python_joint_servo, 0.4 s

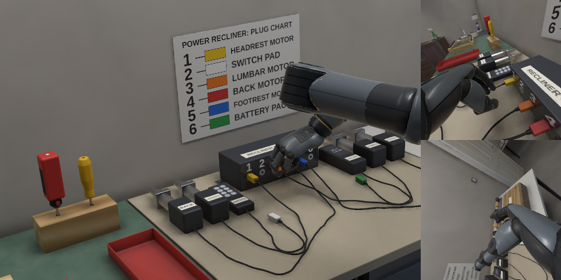R joints 44 59 -18 143 -147 73 -16, 486 -18 383, 55 83 7, 79 -49 -37, 96, tips 17 -13 122, 29 106 123, 6 107 125, -18 107 121. L joints 60 92 -76 87 -119 97 -25, 463 582 79, 21 33 -92, 73 -68 -8, 20, tips 16 -29 123, 25 -65 125, 6 -65 124, -13 -40 66. Torso joints 555. Camera -1032 382 754, 90 23 -36, 23 -97 -7
right.servo_j([0.768, 1.029, -0.310, 2.503, -2.567, 1.267, -0.283])
right.gripper.move(0.096)
right.move_thumb(0.017, -0.013, 0.122)
right.move_index(0.029, 0.106, 0.123)
right.move_middle(0.006, 0.107, 0.125)
right.move_ring(-0.018, 0.107, 0.121)
left.servo_j([1.039, 1.609, -1.324, 1.524, -2.076, 1.686, -0.437])
left.gripper.move(0.020)
left.move_thumb(0.016, -0.029, 0.123)
left.move_index(0.025, -0.065, 0.125)
left.move_middle(0.006, -0.065, 0.124)
left.move_ring(-0.013, -0.040, 0.066)
torso.move(0.555)

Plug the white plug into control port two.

right.servo_j([0.769, 1.029, -0.311, 2.503, -2.566, 1.268, -0.283])
left.servo_j([0.950, 1.853, -1.340, 1.868, -2.044, 1.646, -0.273])
left.move_thumb(0.016, -0.028, 0.124)
left.move_middle(0.006, -0.065, 0.125)
left.move_ring(-0.013, -0.040, 0.067)
